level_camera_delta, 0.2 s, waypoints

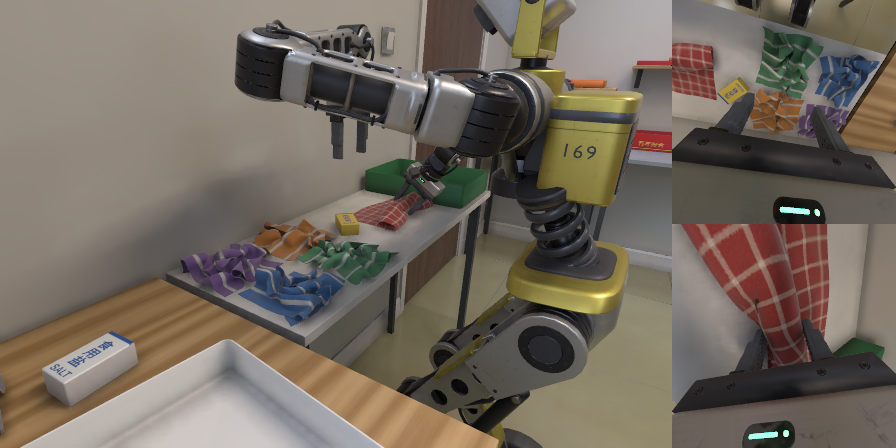R 211 382 1182, -46 83 32, -68 -56 48, 50. L 31 161 868, 0 100 0, -58 0 -82, 79. Base. Camera 413, 0 35 94, 100 -1 0

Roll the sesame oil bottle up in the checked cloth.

R499500501500500500496 L500500500 B500500500
